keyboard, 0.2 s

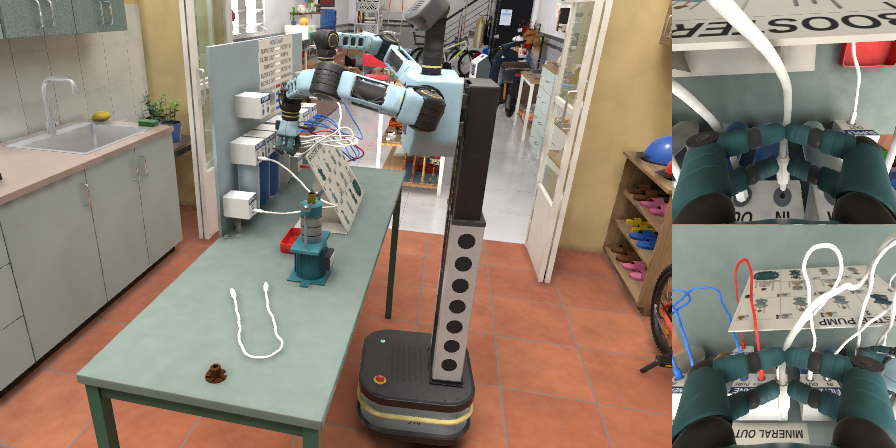R -30 336 1898, 0 100 1, -21 1 -98, 0, tips 19 -6 107, 19 7 107, -19 10 107, -19 -11 107. L -153 491 1700, -7 100 1, -23 -1 -97, 0, tips 18 7 107, 19 -6 107, -19 -11 107, -19 10 107. Base. Camera 722, 1 40 92, 100 -3 0

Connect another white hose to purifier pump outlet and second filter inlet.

L> w1
